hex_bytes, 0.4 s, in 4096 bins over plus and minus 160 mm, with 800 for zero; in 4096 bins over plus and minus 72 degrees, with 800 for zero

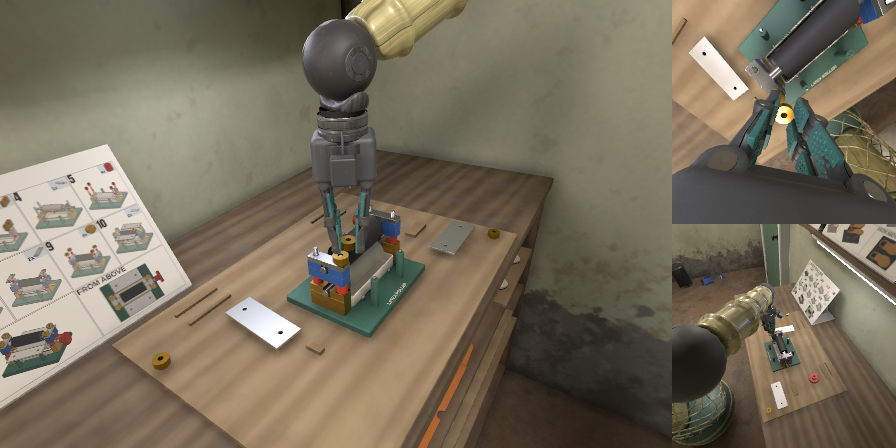R 2 288 488, 0 100 -1, 100 0 -4, 20. Base. Camera 464, -3 48 87, 100 5 0

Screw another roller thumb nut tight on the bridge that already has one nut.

8FA69B7847FD80542BE7C800800800
